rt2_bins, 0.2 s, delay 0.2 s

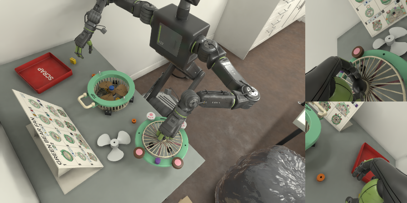R 430 -349 127, -1 0 -100, 100 2 -1, 46, tips 15 16 124, 24 78 125, 7 77 125, -10 40 66, -21 39 59. L 499 344 139, 0 -1 -100, -100 -3 0, 28, tips 15 -25 124, 24 -68 125, 6 -69 125, -10 -43 56, -22 -41 51. Base. Camera 921 536 962, -50 -35 -79, -68 72 12

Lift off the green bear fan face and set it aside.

0 128 128 128 128 128 128 133 128 128 128 128 128 128 128 128 128 128 128 128 128 128 128 129 135 109 128 128 131 219 128 128 128 128 128 128 128 128 128 128 128 128 128 128 128 128 128 128
